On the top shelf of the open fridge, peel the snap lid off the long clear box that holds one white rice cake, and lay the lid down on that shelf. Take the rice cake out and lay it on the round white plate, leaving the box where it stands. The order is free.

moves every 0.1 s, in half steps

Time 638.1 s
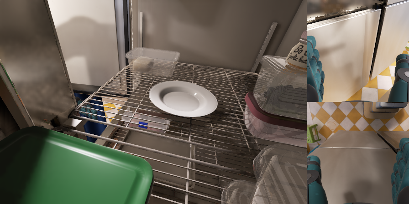C534 R370520261500600500525500597157t500404681i543593684m514593684r486593684l457593684e288452249 L400647410560530426422499437156t500597680i543407683m514407683r486407683l457407683e292582463

R498498502 L498498500
L503488495500500498500
L511472488500500492500t500499500i500501500m500501500r500501500l500501500
L521452476499502485500t500498501
L532430464500502482500t500493503i500503501m500503501r500503501l500503501
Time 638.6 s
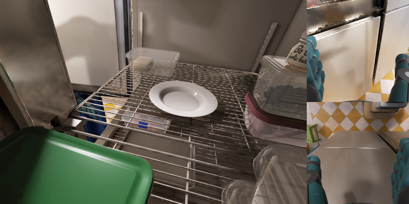C534 R370520261500600500525500597157t500404681i543593684m514593684r486593684l457593684e288452249 L404639406561525425422505438156t500595681i543408684m514408684r486408684l457408684e292582462

L539416457500500478500t500498500i500501500m500501500r500501500l500501500
L540412453499500475500t500493503i500503501m500503501r500503501l500503501
L538412454499500475500t500500499i500502500m500502500r500502500l500502500
L535410456499500475500t500497502i500502501m500502501r500502501l500502501
L533408458498500477500t500488504i500505502m500505502r500505502l500505502
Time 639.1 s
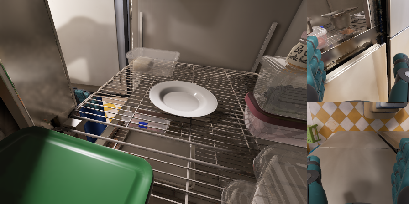C534 R370520261500600500525500597157t500404681i543593684m514593684r486593684l457593684e288452249 L415615392565511425425522438154t500591683i543411684m514411684r486411684l457411684e293586458

L534408460498500477500t500499498i500503499m500503499r500503499l500503499
L532406462498500477500t500501497
L532406464496498477500t500504496i500501498m500501498r500501498l500501498
L532406464496498477500t500501497i500502499m500502499r500502499l500502499
L532404464498498477500t500499500i500501500m500501500r500501500l500501500
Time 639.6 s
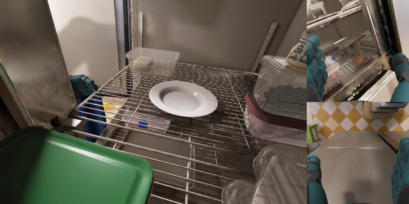C534 R370520261500600500525500597157t500404681i543593684m514593684r486593684l457593684e288452249 L424590381566496425431537438147t500588681i543415683m514415683r486415683l457415683e300593451

L531402465500496480500t500489503i500506501m500506501r500506501l500506501
L531402467498496479500t500496500i500503500m500503500r500503500l500503500
L533404470498496479500i500504500m500504500r500504500l500504500
L537406469500494482500t500500498i500503499m500503499r500503499l500503499
L541408469501494484500t500499499i500504500m500504500r500504500l500504500
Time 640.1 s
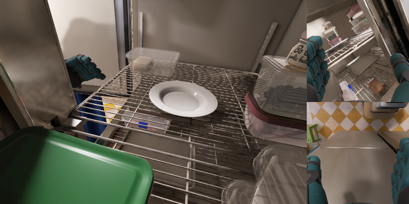C534 R370520261500600500525500597157t500404681i543593684m514593684r486593684l457593684e288452249 L435564371568484428442549435137t500583681i543421683m514421683r486421683l457421683e314602441

L545412470503492486500t500497499i500504500m500504500r500504500l500504500
L551418471504490489500t500497499i500505500m500505500r500505500l500505500
L557426471505488493500t500496500
L564436474507486497500t500496500i500505500m500505500r500505500l500505500
L574444478510484502500t500495500i500504500m500504500r500504500l500504500
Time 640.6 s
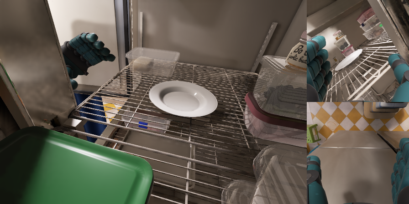C534 R370520261500600500525500597157t500404681i543593684m514593684r486593684l457593684e288452249 L452544363573484434453557433126t500579681i543427683m514427683r486427683l457427683e340608426

L580454485513480509500i500505500m500505500r500505500l500505500
L585462492514476513500t500496500i500504500m500504500r500504500l500504500
L583468502513472517500t500496500i500505500m500505500r500505500l500505500
L578474509513470519500t500496500
L570478518513468519500t500495500i500504500m500504500r500504500l500504500
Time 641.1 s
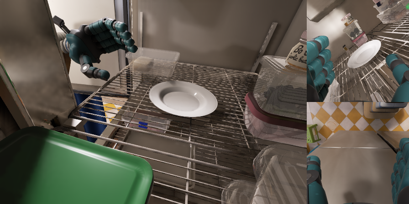C534 R370520261500600500525500597157t500404681i543593684m514593684r486593684l457593684e287453248 L475535362588502452461559430115t500573680i543433683m514433683r486433683l457433683e372603414

L562482527513468519500t500495500i500503500m500503500r500503500l500503500
R495496503 L553484533513468519500t500495500i500503500m500503500r500503500l500503500
L545486540512468521500t500495500i500503500m500503500r500503500l500503500
L536486544512470521500t500495500i500503500m500503500r500503500l500503500
L529486547512470521500t500497500
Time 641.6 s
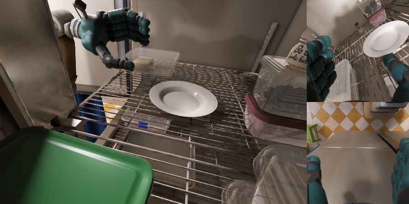C534 R370520261500600500525500597157t500404681i543593684m514593684r486593684l457593684e287453248 L489531372595522480471561426105t500567680i543437683m514437683r486437683l457437683e393591407

L521486549512468521500t500488500i500506500m500506500r500506500l500506500
L513486549512468521500t500499500i500501500m500501500r500501500l500501500
L504484550512470523500t500492500i500504500m500504500r500504500l500504500
L498484551510472522500t500499500i500501500m500501500r500501500l500501500
L495488546508476520500t500498500
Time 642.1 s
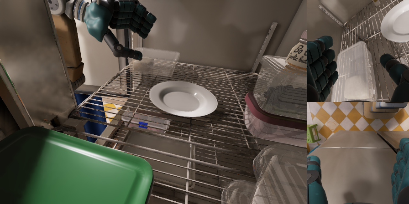C534 R370520261500600500525500597157t500404681i543593684m514593684r486593684l457593684e287453248 L491527386591541509480562425095t500561680i543441683m514441683r486441683l457441683e408577403

L493492535507482516500t500501500
L494494521504488509500
hold
L497498504
L497498504
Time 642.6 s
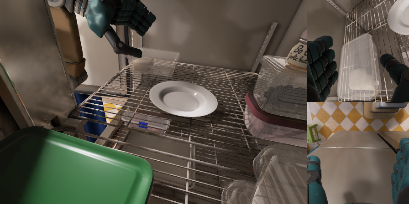C534 R370520261500600500525500597157t500404681i543593684m514593684r486593684l457593684e287453248 L490526389588545516481563425095t500562680i543441683m514441683r486441683l457441683e412572401

hold
hold
hold
L496496507
hold
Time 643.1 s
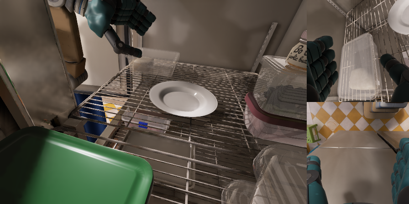C534 R370520261500600500525500597157t500404681i543593684m514593684r486593684l457593684e287453248 L490526390588545516481563425095t500562680i543441683m514441683r486441683l457441683e412572402

L497496505
hold
hold
L497500504502498502500t500499500i500502500m500502500r500502500l500502500
L499504504503496505500t500496500
L502510502505494505500t500498500i500502500m500502500r500502500l500502500
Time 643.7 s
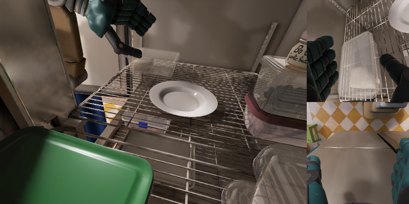C534 R370520261500600500525500597157t500404681i543593684m514593684r486593684l457593684e287453248 L490527390586547519481564426093t500561680i543442683m514442683r486442683l457442683e412572401

L502516502507492507500t500495500i500502500m500502500r500502500l500502500
L501518504509490508500t500484499i500507500m500507500r500507500l500507500
L501516504511490508500t500496500i500505500m500505500r500505500l500505500
L501516504511490508500t500496500i500505500m500505500r500505500l500505500
L501516504509490508500t500495500
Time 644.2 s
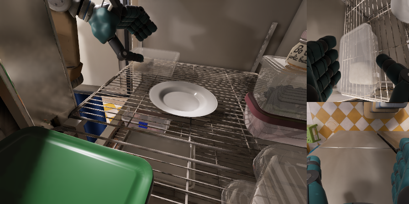C534 R370520261500600500525500597157t500404681i543593684m514593684r486593684l457593684e287453248 L491533390580551531483569430079t500553680i543448683m514448683r486448683l457448683e410572394

L501518504509490508500t500484498i500506500m500506500r500506500l500506500
L501518504509490508500t500496500i500505500m500505500r500505500l500505500
L502522511509494506500i500505500m500505500r500505500l500505500
L502524519508496502500t500499500i500502500m500502500r500502500l500502500
L503520525506498499500t500495500i500502500m500502500r500502500l500502500
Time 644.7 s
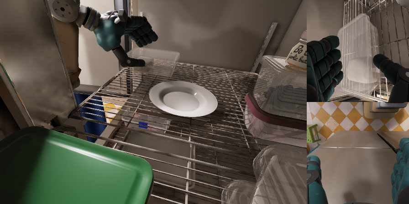C534 R370520261500600500525500597157t500404681i543593684m514593684r486593684l457593684e287453248 L492539393575552540484574434067t500546680i543453683m514453683r486453683l457453683e407574391

L504512529506500499500t500501500i500501500m500501500r500501500l500501500
L505502536506500499500i500502500m500502500r500502500l500502500
L508494542507500497500t500503500i500502500m500502500r500502500l500502500
L509490547507500497500t500503500
L511490549507500497500
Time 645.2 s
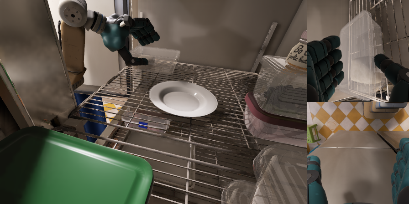C534 R370520261500600500525500597157t500404681i543593684m514593684r486593684l457593684e287453248 L495539403576549543485578439067t500548680i543455683m514455683r486455683l457455683e408576399

L511490549509500498500
L509488549509498498500
L506488544509500498500
L504488540509500498500t500499501i500499500m500499500r500499500l500499500
L506488534507500497500
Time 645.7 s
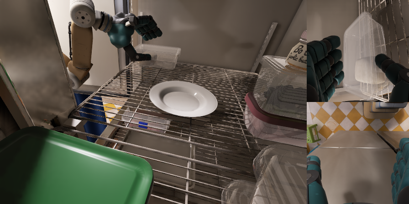C534 R370520261500600500525500597157t500404681i543593684m514593684r486593684l457593684e287453247 L498537414577544547486583446069t500550680i543455683m514455683r486455683l457455683e410576411

L506490530
L503494527502500498500t500497500
L501496525
L502496529t500494499
L503496535t500492499
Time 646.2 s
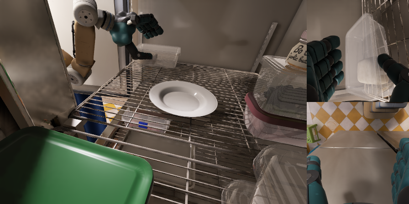C534 R370521260500600500525499597157t500404681i543593684m514593684r486593684l457593684e287453248 L499536417577543546486583446075t500556681i543455683m514455683r486455683l457455683e411575418

L504498540t500490499
L506498542t500486500
L506498544t500483500
L506498544t500480500
L506500544506496499500t500477499
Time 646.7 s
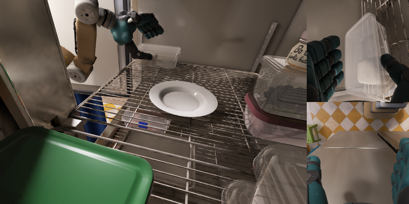C534 R369521260500600500525500597157t500404681i543593684m514593684r486593684l457593684e287450251 L499536419578545544485581443080t500561680i543455683m514455683r486455683l457455683e412573424

L505502546502496500500t500474499
L507500546500496502500t500472499
L507500546502494502500t500470498
L506500544502494500500t500467498
L504500540504496501500t500466497
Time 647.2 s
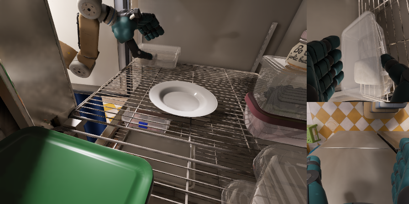C534 R369521261500600500525500597157t500404681i543593684m514593684r486593684l457593684e287450252 L499537420576552539483574435078t500559680i543455683m514455683r486455683l457455683e415569430

L506500542504498501500t500464497
L506498542504496499500t500463496
L504498542507496497500t500462495
Lt500461494
hold
Lt500461494
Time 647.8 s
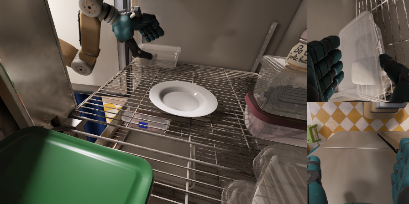C534 R369521260500600500525500597157t500404681i543593684m514593684r486593684l457593684e287450252 L500537420576555536481571432075t500555680i543455683m514455683r486455683l457455683e415568434

Lt500462493
Lt500462493
Lt500462493
L506494544513494498500t500462493
hold
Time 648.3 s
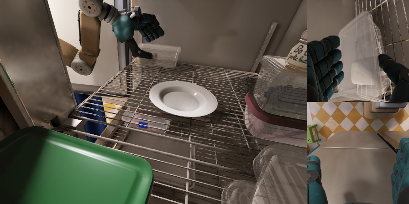C534 R369521260500600500525500597157t500404681i543593684m514593684r486593684l457593684e287450252 L500537420575555536481571432073t500554680i543455683m514455683r486455683l457455683e415567434

hold
L504496542t500462492
L503496537
L500498531
L499498524t500481498
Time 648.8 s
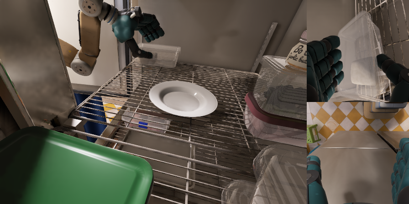C534 R370521261500600500525500597157t500404681i543593684m514593684r486593684l457593684e287450252 L500538419575555537482571432069t500550679i543455683m514455683r486455683l457455683e415568432

L496496518t500493500i500502500m500502500r500502500l500502500
L494496511t500496501i500501500m500501500r500501500l500501500
L493496503
L489496492509500498500t500498500
L484496487509504494500t500495500i500501500m500501500r500501500l500501500
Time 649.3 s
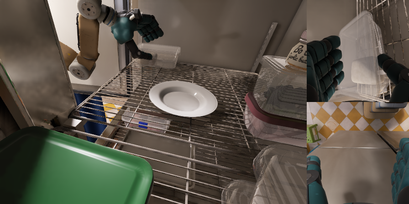C534 R370520262500600500525500597157t500404681i543593684m514593684r486593684l457593684e287453248 L499538419575553540484573434072t500553680i543455683m514455683r486455683l457455683e414571425

L478496485508508491500t500494500i500502500m500502500r500502500l500502500
L475492491508510489500
L476486497511512488500t500494500i500503500m500503500r500503500l500503500
L485480501508508491500t500494500i500504500m500504500r500504500l500504500
L494474501505506493500t500493499i500504500m500504500r500504500l500504500
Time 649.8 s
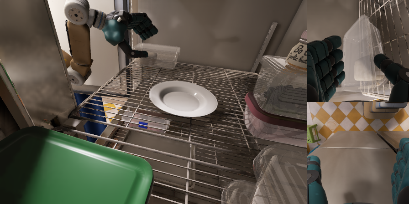C534 R370520261500600500525500597157t500404681i543593684m514593684r486593684l457593684e287453247 L494535415583542536485580442063t500547681i543458684m514458684r486458684l457458684e409578422

L495470503505504495500t500493499i500504500m500504500r500504500l500504500
L495470503505504495500t500494499i500504499m500504499r500504499l500504499
L498474508503506495500t500492499i500505499m500505499r500505499l500505499
L500478512501506494500t500494499i500505499m500505499r500505499l500505499
L500484518501506496500t500493499i500505500m500505500r500505500l500505500
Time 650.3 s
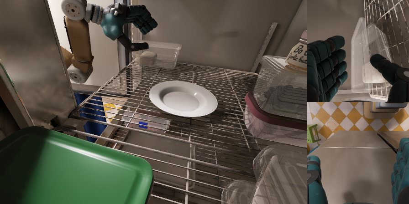C534 R370520261500600500525500597157t500404681i543593684m514593684r486593684l457593684e287453248 L494528416587536534487583446049t500539679i543464683m514464683r486464683l457464683e411575426

L500488520500504498500t500496499i500503500m500503500r500503500l500503500
L502490523t500496499i500502500m500502500r500502500l500502500
L504492521t500499500i500500501m500500501r500500501l500500501
L504496521500502500500t500494500i500504500m500504500r500504500l500504500
L502498523t500496500
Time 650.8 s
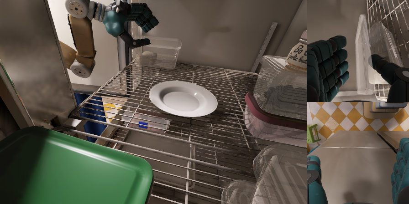C534 R370520261500600500525500597157t500404681i543593684m514593684r486593684l457593684e287453248 L495527421588535532486583446042t500535679i543468683m514468683r486468683l457468683e411572437

L502500523t500494499i500505499m500505499r500505499l500505499
L502500521t500496500i500504500m500504500r500504500l500504500
L501500515t500495500i500504500m500504500r500504500l500504500
L498500508t500498500i500502500m500502500r500502500l500502500
L497502504t500497500
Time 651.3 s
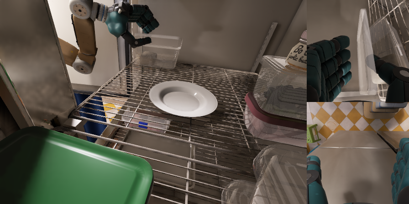C534 R370520261500600500525500597157t500404681i543593684m514593684r486593684l457593684e287453248 L496528425588535532486583446030t500530679i543474683m514474683r486474683l457474683e410571443

L496502499t500499500
L496502499t500495500i500504500m500504500r500504500l500504500
L496502497t500497500i500503500m500503500r500503500l500503500
L496502497t500495499i500504500m500504500r500504500l500504500
L496502499i500503500m500503500r500503500l500503500
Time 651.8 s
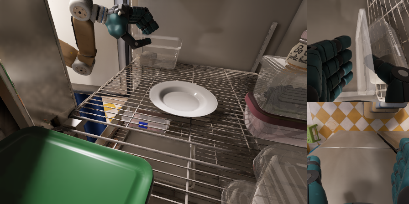C534 R370520261500600500525500597157t500404681i543593684m514593684r486593684l457593684e287453248 L496529424588535532486583446024t500527678i543477683m514477683r486477683l457477683e409572442

L496500501t500495499i500503500m500503500r500503500l500503500
L496498501t500495499i500503499m500503499r500503499l500503499
Lt500495499i500503499m500503499r500503499l500503499
Lt500495500i500503500m500503500r500503500l500503500
Lt500496499
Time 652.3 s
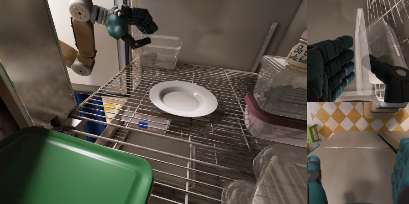C534 R370520261500600500525500597157t500404681i543593684m514593684r486593684l457593684e287453248 L496530424588535532486583446014t500521678i543481682m514481682r486481682l457481682e409573442

Li500502500m500502500r500502500l500502500
Lt500497500i500503500m500503500r500503500l500503500
Lt500497500
Lt500497500
Lt500496500i500503500m500503500r500503500l500503500
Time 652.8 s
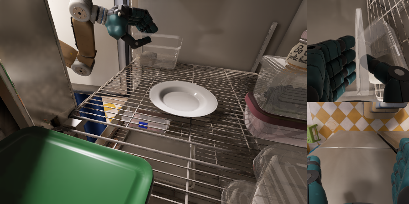C534 R370520261500600500525500597157t500404681i543593684m514593684r486593684l457593684e287453248 L496530424588535532486583446008t500518677i543485682m514485682r486485682l457485682e409573442

L498496500
L496496499i500503500m500503500r500503500l500503500
Lt500497499i500503500m500503500r500503500l500503500
Lt500496499
hold
Lt500496499i500503499m500503499r500502499l500502499
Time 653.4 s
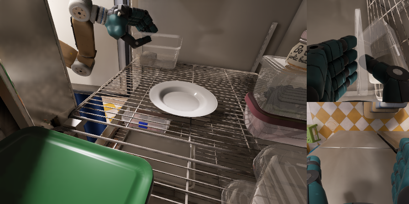C534 R370520261500600500525500597157t500404681i543593684m514593684r486593684l457593684e287453248 L495529424588535532486583446002t500515678i543488683m514488683r486488683l457488683e409573441

L499496496498498500500t500496499r500503499l500503499
L500496488498496500500
L501496474500492500500
L504498460500488500500
L508496451500486498500t500495498
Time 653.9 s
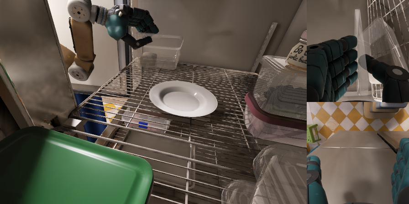C534 R370520262500600500525500597157t500404681i543593684m514593684r486593684l457593684e287453248 L496529419586536536489583445001t500515678i543488682m514488682r486488682l457488682e411575427

L510496449500486498500
L513496447500488500500
L519496447498488500500
L524496450498488498500
L526496452500490498500
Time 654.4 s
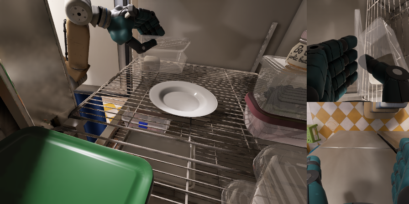C534 R370520261500600500525500597157t500404681i543593684m514593684r486593684l457593684e287453248 L502529404581535547496583444001t500515678i543488682m514488682r486488682l457488682e411574401

L527498454500492500500
L527498456500494500500
L526496460500496498500
L523496466498496498500
L517494475
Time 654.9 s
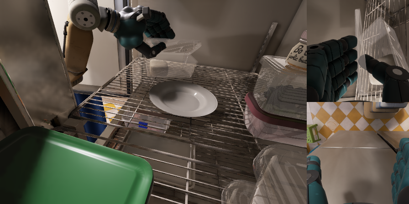C534 R370520261500600500525500597157t500404681i543593684m514593684r486593684l457593684e287453248 L510529392577535553500583445001t500515678i543489682m514489682r486489682l457488682e412567389

L511486484
L507474493
L504460501
L517458497502506500500
L540466485504512503500
